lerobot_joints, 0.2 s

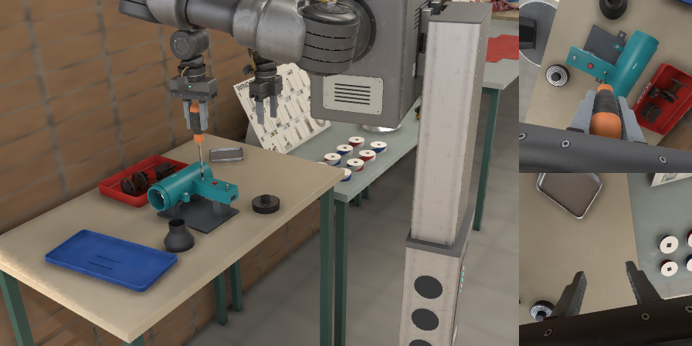R joints 89 44 -114 107 -66 -7 -18, 469 -321 151, 0 1 -100, -19 -98 0, 56. L joints 100 1 -110 91 -71 10 93, 500 24 251, -1 2 -100, 100 5 -1, 29. Torso joints 884. Base. Camera -276 1201 791, 41 -80 -44, -90 -44 -4
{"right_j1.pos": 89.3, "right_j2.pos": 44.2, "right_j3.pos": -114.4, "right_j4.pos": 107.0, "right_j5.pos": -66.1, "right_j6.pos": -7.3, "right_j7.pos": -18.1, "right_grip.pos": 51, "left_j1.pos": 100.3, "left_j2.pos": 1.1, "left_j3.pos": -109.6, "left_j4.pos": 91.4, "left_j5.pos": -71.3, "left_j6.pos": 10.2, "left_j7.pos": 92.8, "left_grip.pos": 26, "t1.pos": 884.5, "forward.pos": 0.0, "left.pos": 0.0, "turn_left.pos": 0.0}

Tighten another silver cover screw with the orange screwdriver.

{"right_j1.pos": 89.2, "right_j2.pos": 44.2, "right_j3.pos": -114.4, "right_j4.pos": 106.9, "right_j5.pos": -66.0, "right_j6.pos": -7.2, "right_j7.pos": -18.1, "right_grip.pos": 51, "left_j1.pos": 99.8, "left_j2.pos": 1.0, "left_j3.pos": -109.8, "left_j4.pos": 90.9, "left_j5.pos": -71.2, "left_j6.pos": 9.8, "left_j7.pos": 91.4, "left_grip.pos": 0, "t1.pos": 884.6, "forward.pos": 0.0, "left.pos": 0.0, "turn_left.pos": 0.0}
